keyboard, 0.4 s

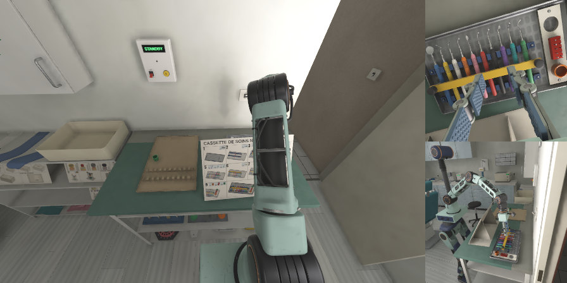R 284 557 658, 0 99 11, 100 0 4, 41. Base. Camera 682, 0 69 73, 100 0 0

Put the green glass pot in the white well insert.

> a109 r2 s11 i1
